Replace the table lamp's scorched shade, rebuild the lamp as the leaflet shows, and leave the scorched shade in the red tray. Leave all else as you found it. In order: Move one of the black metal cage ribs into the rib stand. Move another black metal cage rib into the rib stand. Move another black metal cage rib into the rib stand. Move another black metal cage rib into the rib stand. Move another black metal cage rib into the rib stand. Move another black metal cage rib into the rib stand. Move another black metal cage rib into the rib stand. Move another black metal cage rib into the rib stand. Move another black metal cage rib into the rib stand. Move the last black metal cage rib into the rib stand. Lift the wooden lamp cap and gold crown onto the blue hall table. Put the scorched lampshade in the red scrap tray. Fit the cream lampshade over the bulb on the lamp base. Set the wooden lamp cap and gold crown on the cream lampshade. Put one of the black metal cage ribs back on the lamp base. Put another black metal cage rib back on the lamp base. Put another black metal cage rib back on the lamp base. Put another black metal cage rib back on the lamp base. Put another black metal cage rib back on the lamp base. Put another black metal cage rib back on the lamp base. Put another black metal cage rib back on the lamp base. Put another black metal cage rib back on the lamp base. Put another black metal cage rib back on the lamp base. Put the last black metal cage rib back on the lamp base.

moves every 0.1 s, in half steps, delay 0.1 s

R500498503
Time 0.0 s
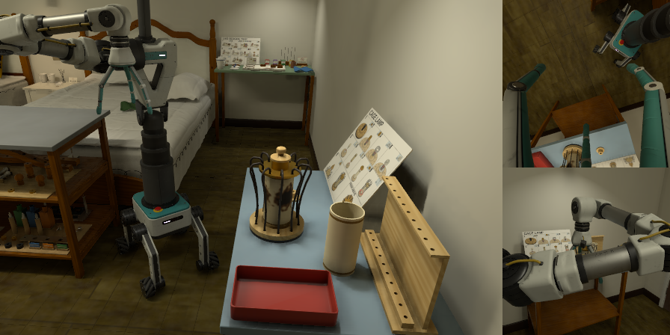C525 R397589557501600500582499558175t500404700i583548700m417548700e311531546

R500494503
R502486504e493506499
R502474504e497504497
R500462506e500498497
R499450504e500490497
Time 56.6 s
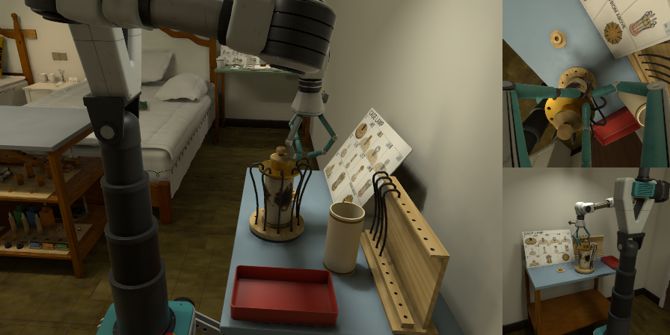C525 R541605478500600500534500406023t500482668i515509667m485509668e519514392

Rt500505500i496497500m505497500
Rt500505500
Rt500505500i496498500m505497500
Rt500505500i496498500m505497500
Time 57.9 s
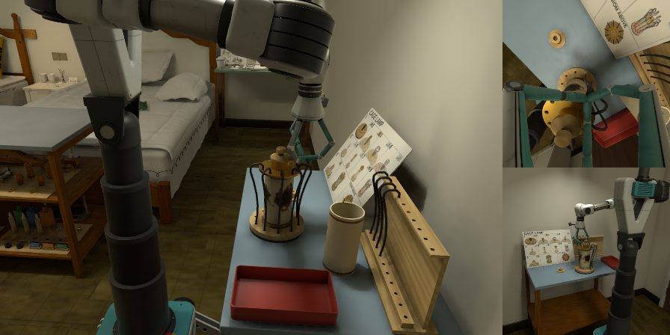C525 R541606478500600500534500406000t500494663i504505665m496505665e519515392

R535446464500458500500e498458469
R552454445500428500500e495454458
R564462434500406500500
R566472430500392500500
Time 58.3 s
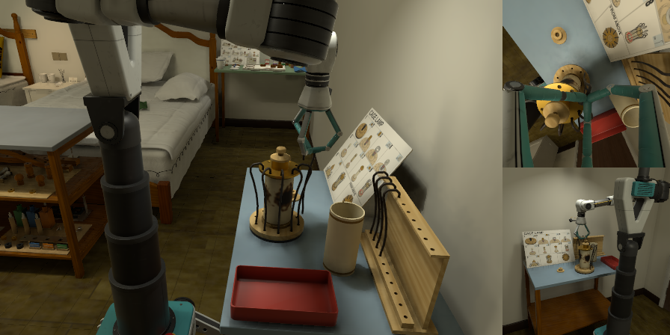C525 R548598472500600500557500418000t500494663i505505665m496505666e518508386

R563478433501386499500
R560480433501384499500e490478464
R557482436501384499500e488482465
R556484437500384497500e491480474
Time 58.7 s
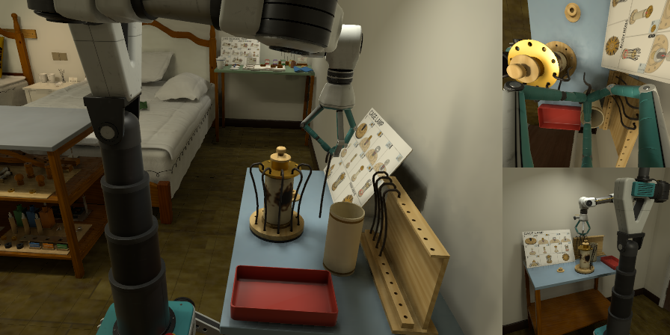C525 R558595461500600501595500468000t500494663i505505665m496505666e516504380

R552486439500384497500
R553486438498382496500
R552486436500382497500
R552486433500382497500e490492478
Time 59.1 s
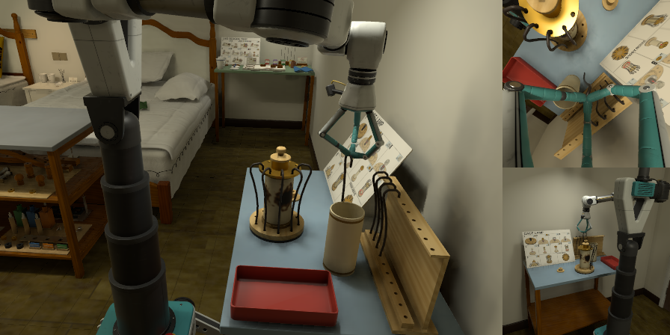C525 R568593450500600502594499533000t500494663i505505665m496505666e515502375

R551488431500384497500e490490478
R554492425498384496500
R555500421498386496500
R560518425498396496500
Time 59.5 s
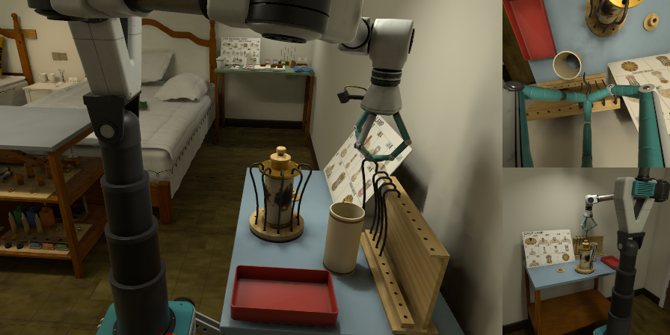C525 R577591438500600502554498584000t500494663i505505665m496505666e513501372

R560536436500410497500
R546548455500440497500
R529544477
R510536492
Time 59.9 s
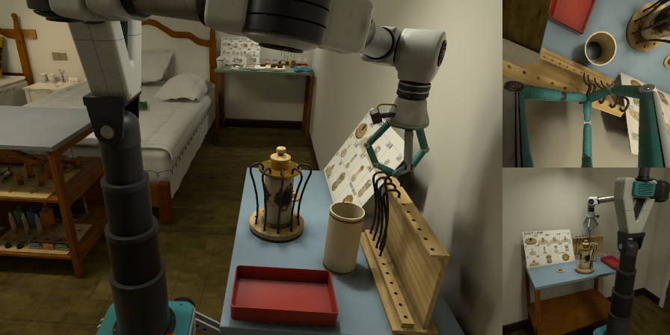C525 R586597428500600503510497599000t500494663i505505665m496505666e513506373

R503524500e503510508
R499514501
hold
hold
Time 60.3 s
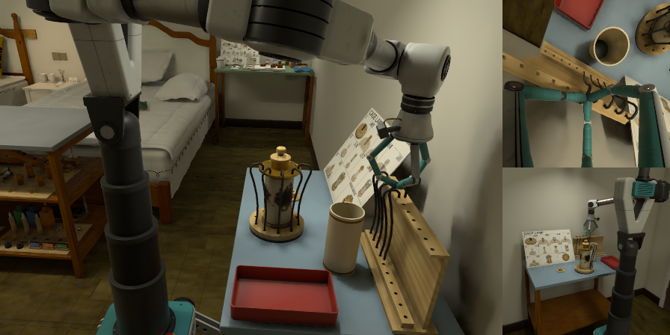C525 R587602427501600503508497600000t500494663i505505665m496505666e514507374

hold
R499498501
R499502501499498501500
R499506501
R497510503
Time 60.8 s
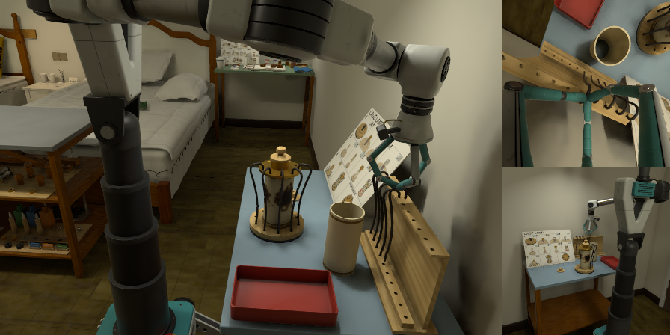C525 R587602427501600503508497600000t500494663i505505665m496505666e514507374

R496512502
R496514502
R497516503
R497516503
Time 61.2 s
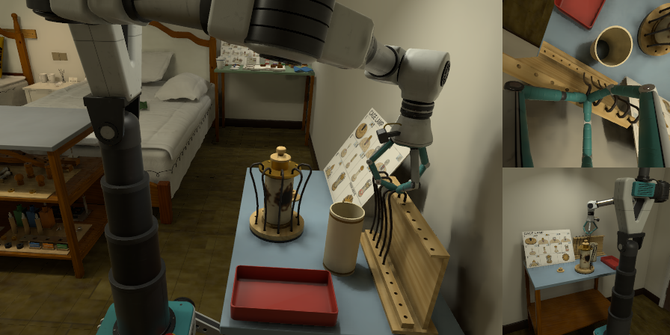C525 R587605427500600502507498600000t500494663i505505665m496505666e514509375

R497512503
hold
hold
hold
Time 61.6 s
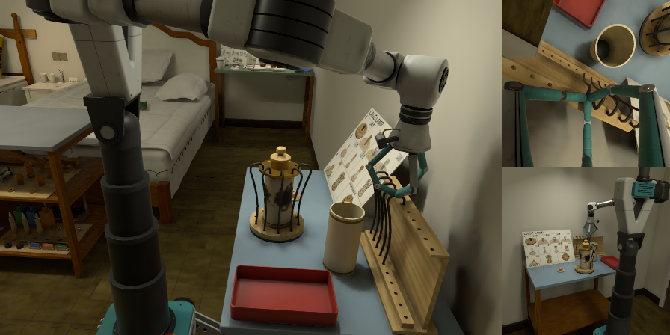C525 R587607427500600502507498600000t500494663i505505665m496505666e514510375

hold
Rt500512493i486489488m515489488
Rt500499500i499497497m501497497
Rt500490504i509503502m490503502
Rt500489505i510503502m488505502
Rt500489504m489505502
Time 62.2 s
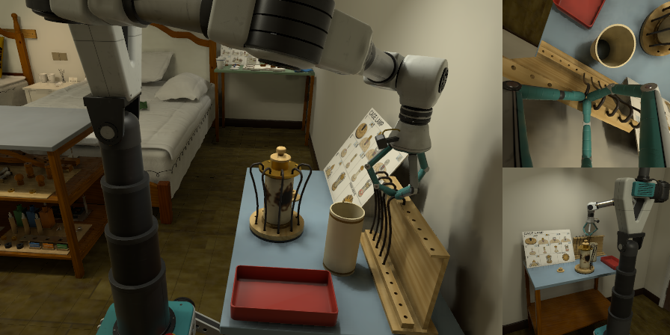C525 R587607427500600502507498600015t500485667i511507667m488507667e514510375

Rt500497501m496502501
hold
R497494503
R492480509499494499500
R482464517499484499500t500501500
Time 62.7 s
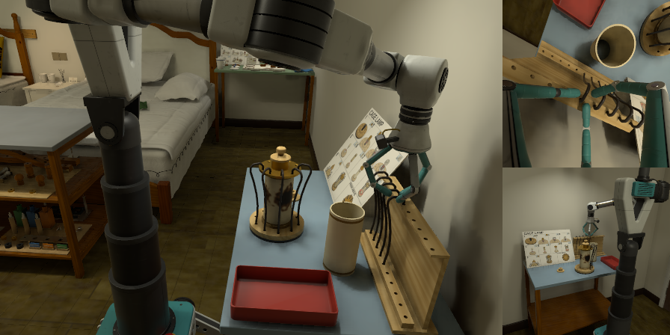C525 R587607427500600502507498600023t500482668i514508667m484509668e514509375

R465454533500456497500
R449456545500426497500e496474486
R438464554499402499500e497476489
R435468557499390499500e500478494
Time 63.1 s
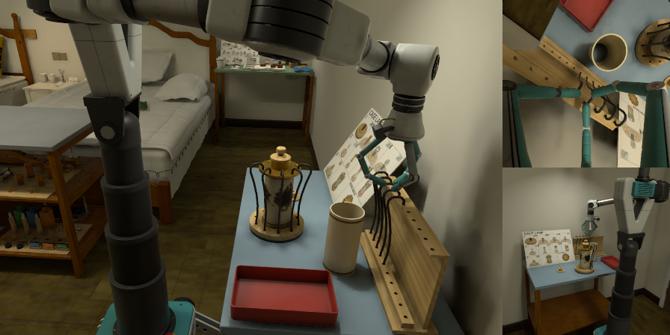C525 R582600432501600502480498598022t500483668i514508667m484509668e513505372

R436474556497384500500e500484497
R439476553497382500500e501488501
R442478550499382499500e501486501
R443480551499382499500e503488505
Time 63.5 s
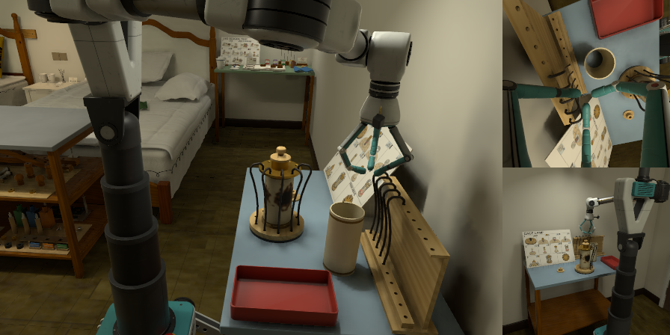C525 R572596441501600501424500566022t500483668i514508667m484509668e513502372

R443484551499382499500e503490505
R445486550499382499500e506490511
R445486550499382501500
R445486550499382501500
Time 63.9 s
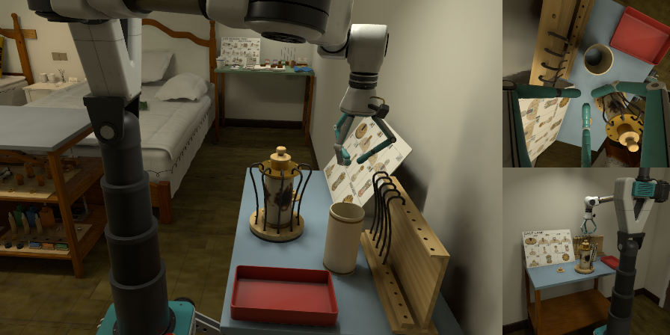C525 R563594449501600501400501504022t500483668i514508667m484509668e514500374

R440488551499382501500
R439492553499382499500e507494517
R435496557499382499500e508494521
R432504560500384500500e510496525
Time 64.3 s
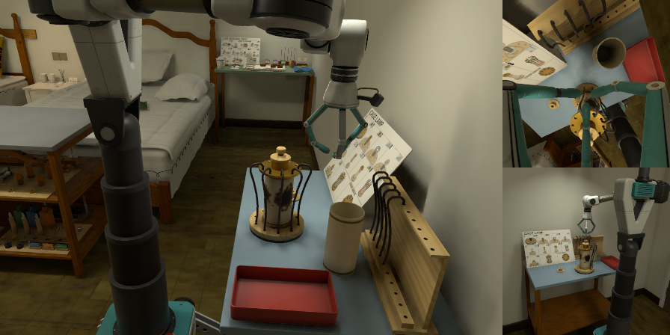C525 R553592457500600500419500441022t500483668i514508667m484509668e515499377

R432520560500396500500e511506529
R436534556500410500500
R454542539500440500500
R472542526
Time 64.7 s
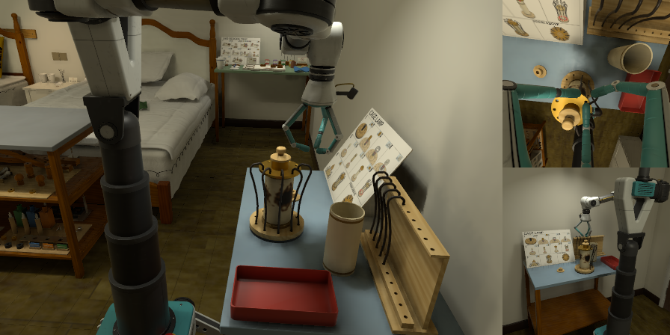C525 R543596466500600500465500406022t500483668i514508667m484509668e517501382

R488538511
R495528503
R497516503
hold
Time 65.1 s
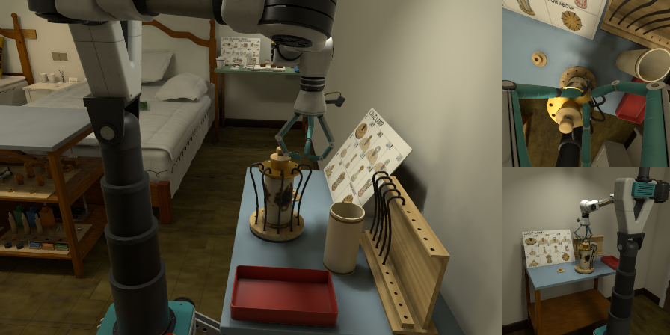C525 R541602468500600500473500404022t500483668i514508667m484509668e518504383

hold
R499498501
hold
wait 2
R500510503
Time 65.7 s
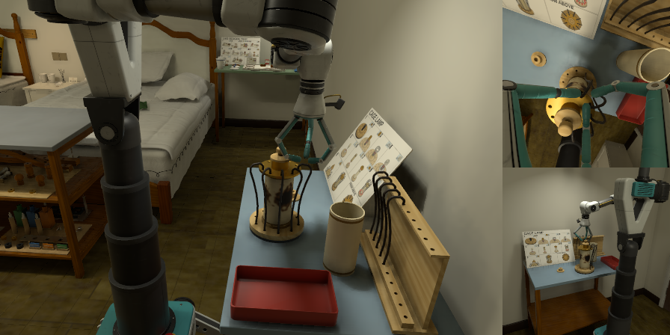C525 R541603468500600500473500404022t500483668i514508667m484509668e518504383

R503522503500498500500
R502526504
R500520503t500503500i498499500m503498500
R499512501t500505500i496498500m505497500
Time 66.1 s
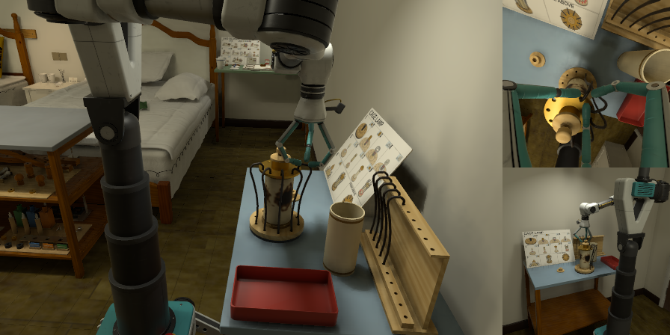C525 R541606468500600500474500403021t500484668i514508667m485509668e518506384

Rt500505500i496498500
Rt500505500i496498500m505497500
Rt500505500i496498500m505497500
Rt500502500i496497501m505497500
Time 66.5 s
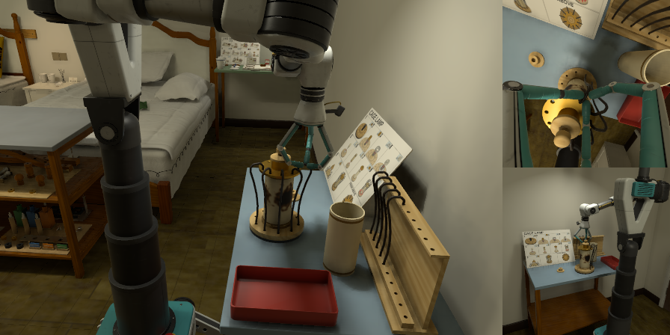C525 R541607468500600500474500403008t500490668i509506667m491505668e518507384

R497498503t500505496i496497497m505497496
Rt500514490i487491490m514491489
Rt500521483i478487481m522487481
Rt500522483i477485480m523485480
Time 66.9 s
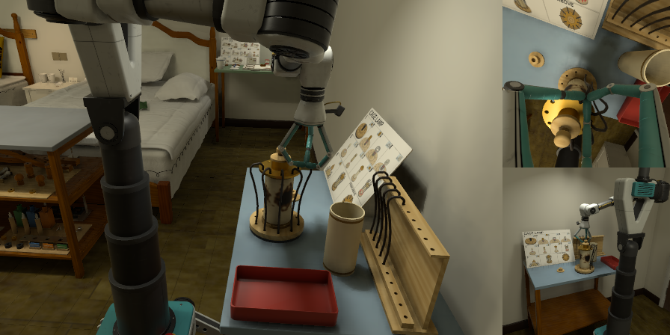C525 R541607468500600500474500403000t500494663i505505666m496505665e518507384

R499494501t500518488i479485482m521485482
R499478501
R500460497500504500500t500518488i478485482
R505444467500524500500
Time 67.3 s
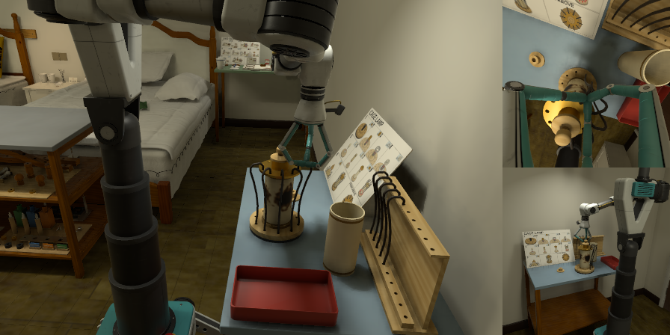C525 R542605468500600500473500404000t500494663i505505665m496505665e518506384

R510436431500550500500
R513438396500582500500e461464403
R510448375500604500500e449466389
R506458371500616500500
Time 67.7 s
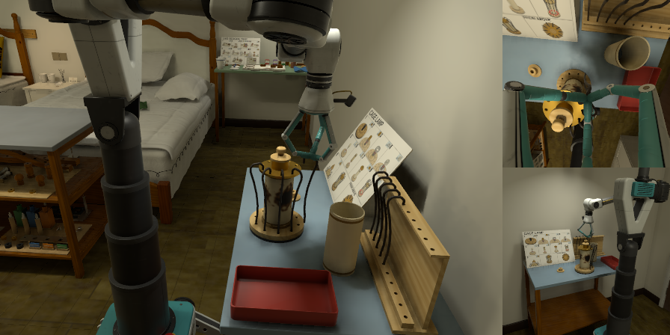C525 R544595454500600501440501420000t500494663i505505665m496505665e512500370

R500468374500622503500
R499474381500624503500
R501476385500624503500
R508480389499624501500e438492423
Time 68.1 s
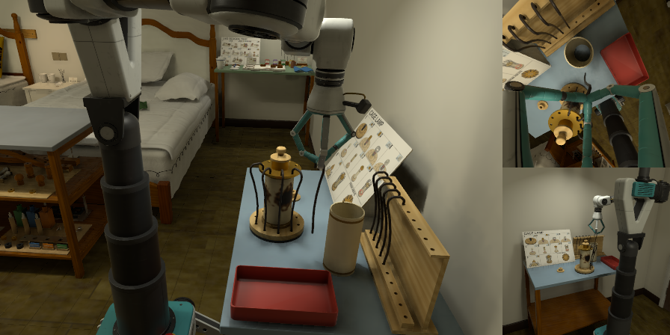C525 R544591433500600502402501478000t500494663i505505665m496505665e502499353

R518484393499624501500e443490432
R542486409501624501500
R567488426500624503500
R592492454500624503500
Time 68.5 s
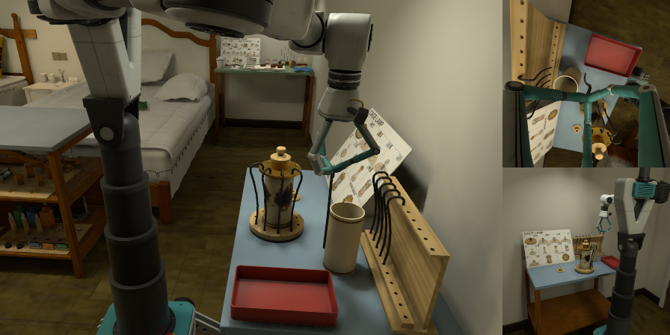C525 R550589417500600502411499546000t500494663i505505665m496505665e495498345

R611496481500622503500e538502539
R622502505500622503500
R630510520500622500500
R628528529500614500500
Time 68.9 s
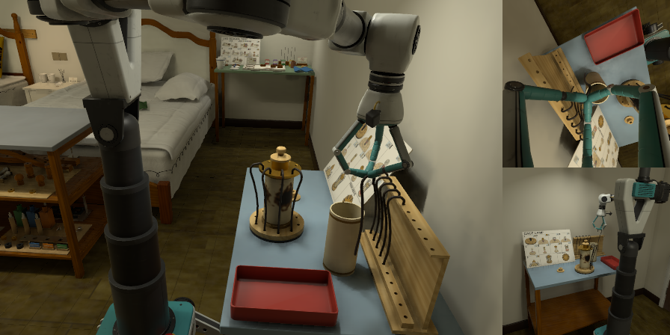C525 R569589415500600502462498593000t500494663i505505665m496505665e502498354

R618546530500600500500
R585556525500566500500
R548556516500536497500e525532547
R517544508
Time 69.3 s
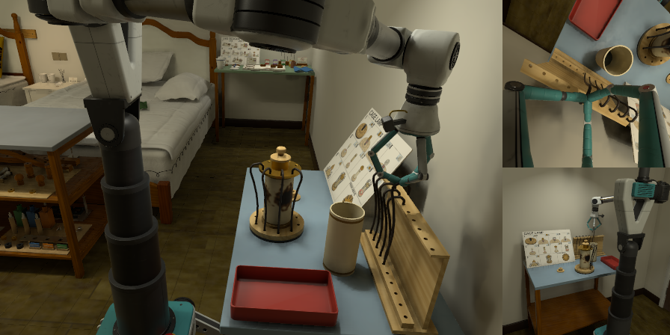C525 R586597419499600503506498600000t500494663i505505665m496505665e511505368

R503530503
hold
R499508501
hold
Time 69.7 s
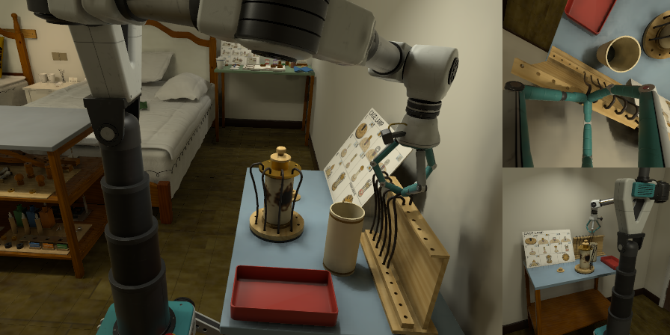C525 R587602419501600502508497600000t500494663i505505665m496505665e511506368

hold
hold
R497498500497498500500
R497502500
R497506500494500500500
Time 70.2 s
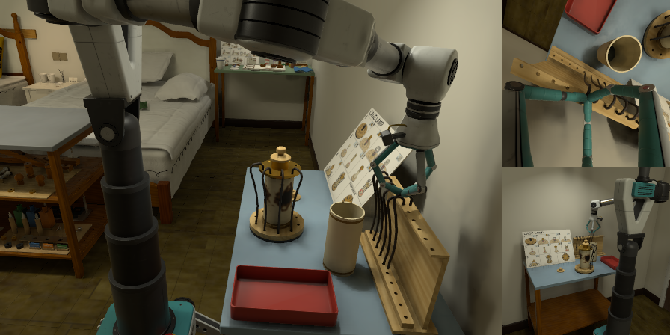C525 R587602419501600502507498600000t500494663i505505665m496505665e511506369

R496510502497500500500
R497512503
R497514503
R497516503
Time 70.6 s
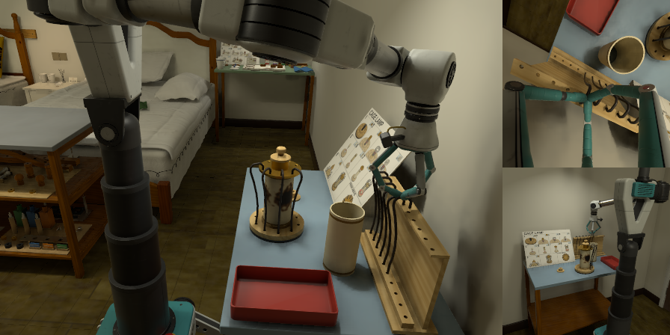C525 R586604419501600500507499600000t500494663i505505665m496505665e512507369

R497516503
hold
hold
hold
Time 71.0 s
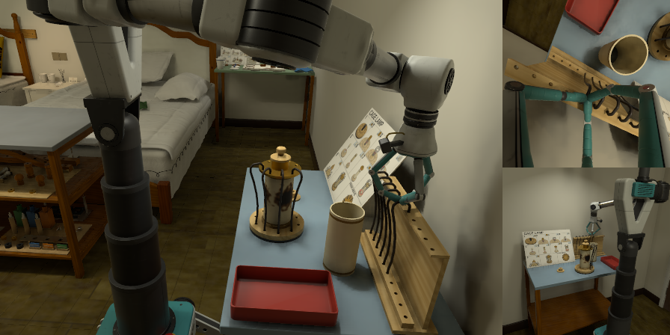C525 R586606419501600501507499600000t500494663i505505665m496505665e512509370

hold
Rt500516490i481486484m519486484
Rt500506497i492492493m508492493
Rt500493503i505500500m494500500
Rt500489504i510503502m489503502
Rt500488504i511504502m489504502
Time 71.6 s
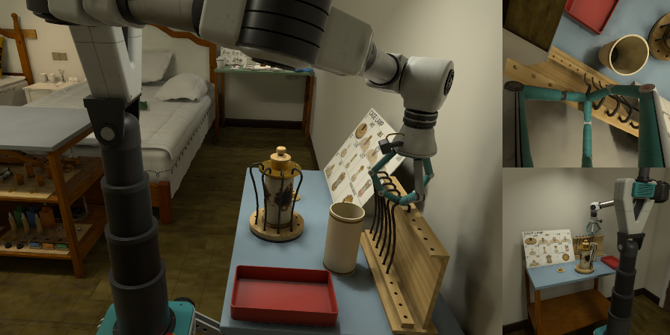C525 R586607419501600501507499600002t500492664i505505666m495505665e512509370

Rt500493502
R499498501t500499501i502501501
Rt500501500
R492490506500496500500
R482472514500490500500
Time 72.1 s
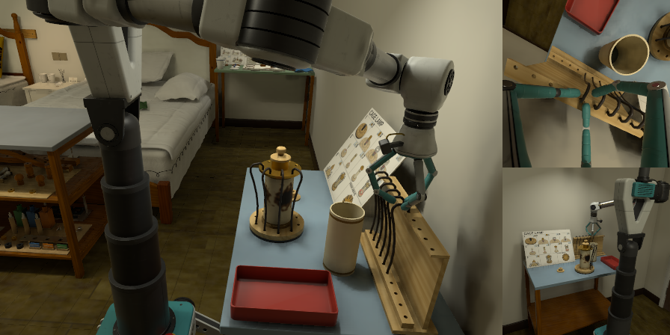C525 R587607419501600501507499600023t500482668i515509668m485509667e512509370

R463458529500470500500
R440454549499440499500e493472483
R421458564499412499500e493472483
R413464570499394501500e494474486
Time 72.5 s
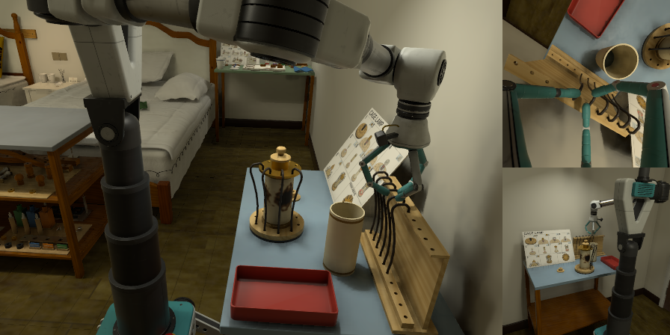C525 R580601424501600500486500599023t500482668i515509668m485509667e510504367

R412472569499384501500e497484492
R416476567499382501500e498488496
R420478565500380500500e498486496
R420480565499380501500e501488501
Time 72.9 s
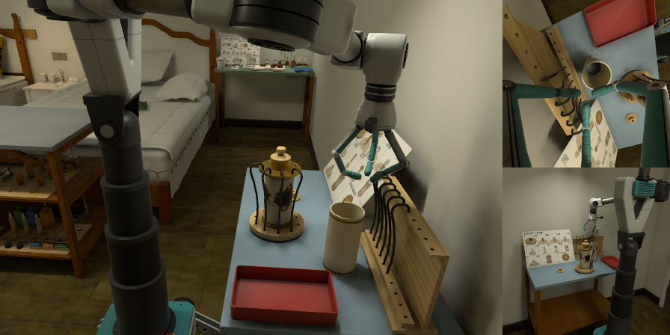C525 R567596435501600500429501571023t500482668i515509668m485509667e510501366

R421482564499380501500e505488507
R420484565499382501500e508486512
R417486568499382501500
R412490571499380501500
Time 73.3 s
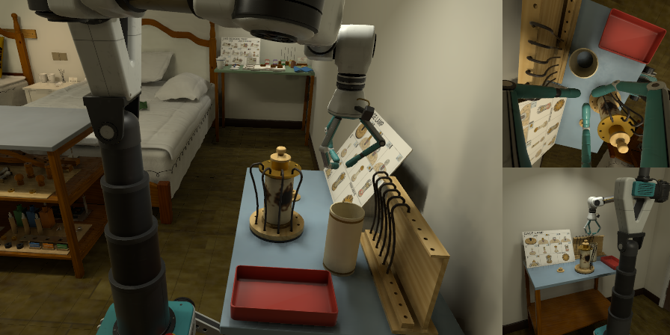C525 R554594445501600500401501510023t500482668i515509668m485509667e511499368

R409500571500386503500
R407516570501398501500
R420532560501422501500e513514528
R445542540500454500500
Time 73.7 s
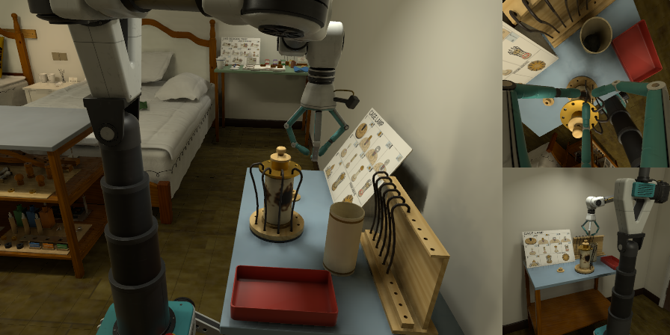C525 R541594455500600500411500455023t500482668i515509668m485509667e513499371

R473542521
R488536508500494500500
R497522503
hold
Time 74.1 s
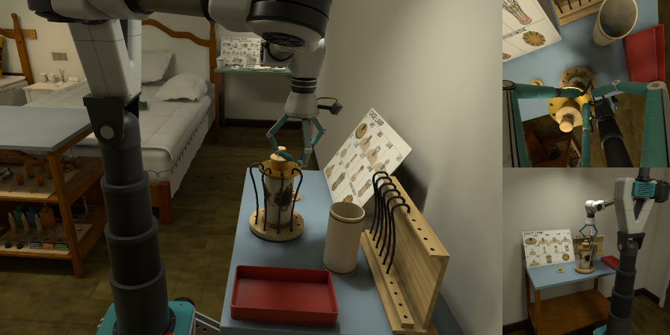C525 R535602460500600500422500438023t500482668i515509668m485509667e515503375

hold
hold
hold
R500512500
R501524501500498500500
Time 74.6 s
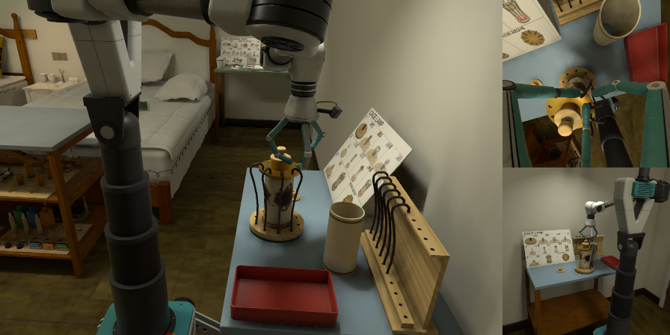C525 R535603460500600500422500438023t500482668i515509668m485509667e515504375

R500528500
R500520503t500503500i497499499m502499500
R499512501t500505500i495497499m504498500
Rt500505500m504498500
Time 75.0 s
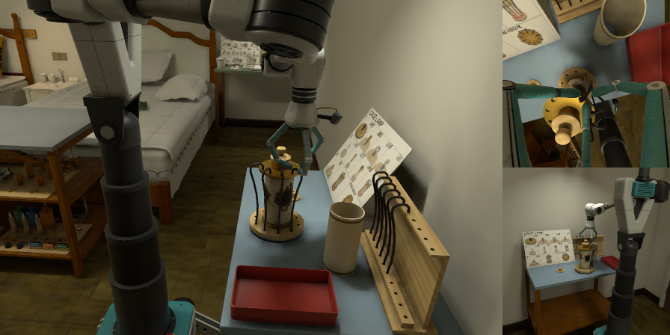C525 R535607460500600500422500437020t500484668i514508668m486508667e515506375

Rt500505500i496498500m504498500
Rt500505500i496498500m504498500
Rt500505500i496498500m504498500
Rt500504498i496497498m504497498
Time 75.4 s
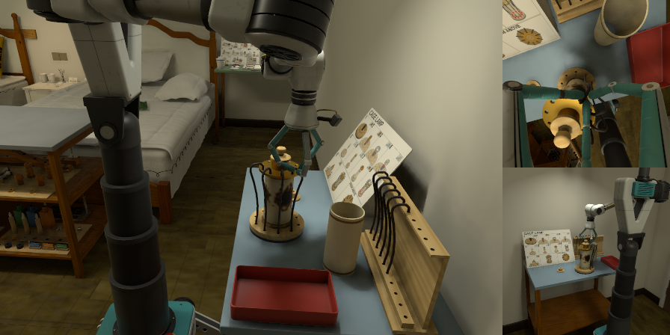C525 R535607459500600500422500437008t500490668i508506667m491506667e515506375

Rt500512490i487491490m513491490
Rt500520484i478486482m522486482
Rt500522483i477485481m522485482
R499494501t500518488i479485482m520486483
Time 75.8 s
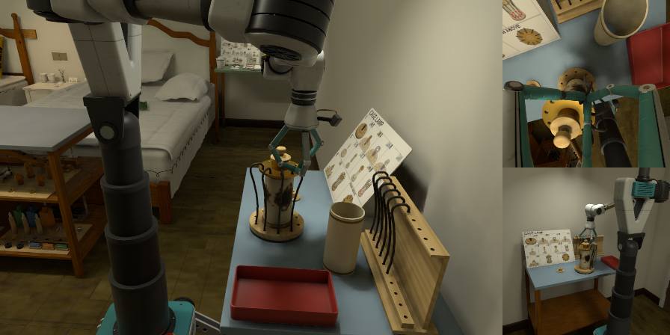C525 R535607459500600500422500437000t500494663i504505665m495505665e514506375

R499480501m521485483
R500464497500504500500
R506446473500518500500
R514438443500538500500
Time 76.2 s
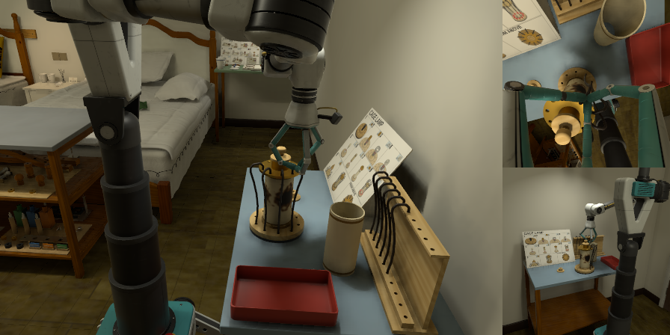C525 R535604459500600500421500438000t500494663i504505665m495505665e514504374

R522436407500566500500
R526440381500590500500e442468400
R530446371500606500500e435470399
R530454374501612501500e434474406
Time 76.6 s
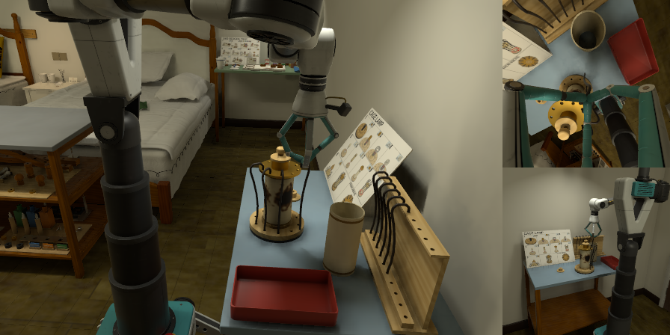C525 R539594444500600500404501471000t500494663i504505665m495505665e506499359

R533464379501614501500
R539470387501616501500
R555480399499616501500
R575486414499616501500
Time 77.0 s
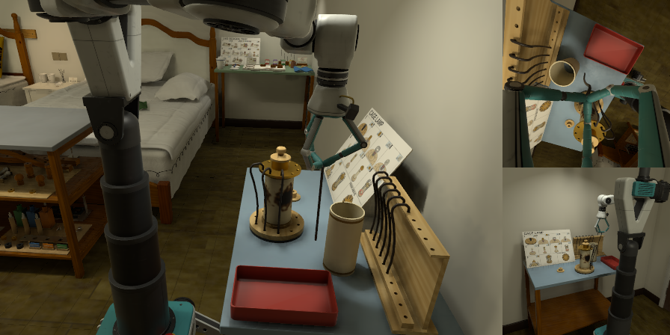C525 R545589424501600502407500536000t500494663i504505665m495505665e496497347

R596496435499616501500e504502504
R614502454500616500500e523502526
R629512473501616501500e545506549
R637520486500612500500
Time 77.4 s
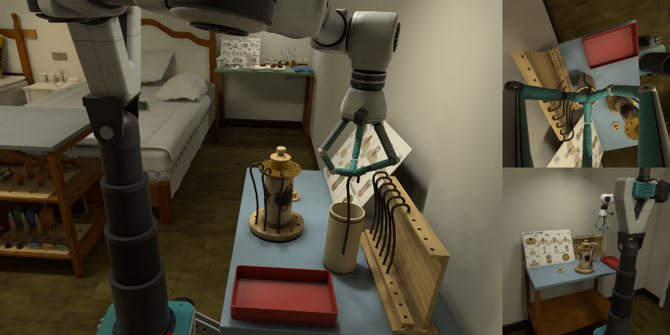C525 R561588413500600502448499586000t500494663i504505665m495505665e499497350

R630536493500598500500
R614548495500580500500
R576552499500552500500
R541548499
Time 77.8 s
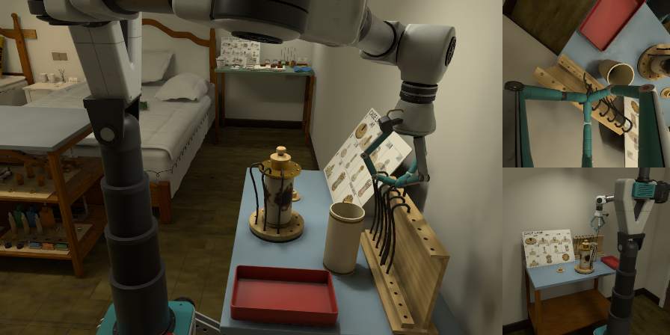C525 R582595411499600502500498600000t500494663i504505665m495505665e508502362

R513536501
R500526500
R499514501
R499506501500500497500
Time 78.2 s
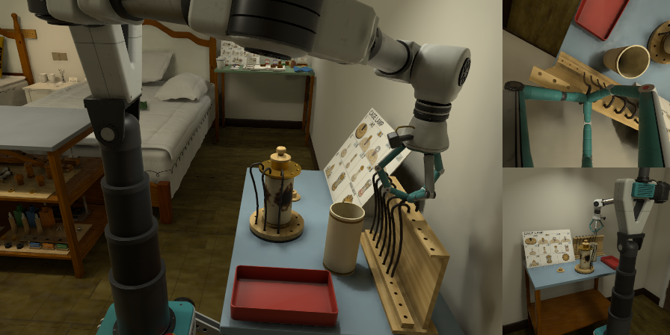C525 R586601411500600502508498600000t500494663i504505665m495505665e509505364

hold
hold
hold
R497500503
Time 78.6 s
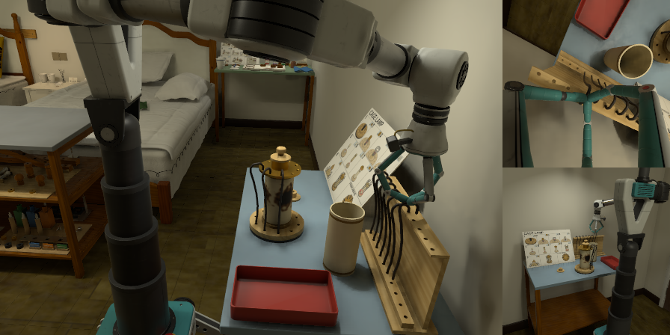C525 R586602411501600502508498600000t500494663i504505665m495505665e509506364

R496502504497498500500
R496506504
R497510503
R496514502500500500500
